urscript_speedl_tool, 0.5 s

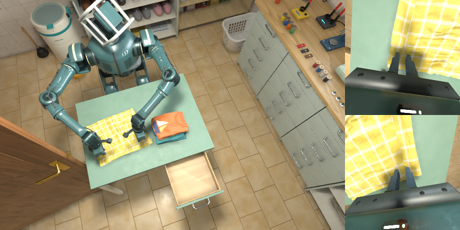R -416 1321 336, 9 99 -9, 37 -12 -92, 17. L -207 1320 418, -10 98 -18, -43 12 90, 17. Base. Camera 2184, 0 92 40, 100 0 0

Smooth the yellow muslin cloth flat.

speedl(in_tool([0.000, -0.019, 0.076, 0.13, 0.01, -0.14]), a=5) # right
rq_move(225) # right
speedl(in_tool([-0.009, 0.024, 0.075, -0.14, 0.03, 0.01]), a=5) # left
rq_move(225) # left
set_base([0.000, 0.000, 0.000])
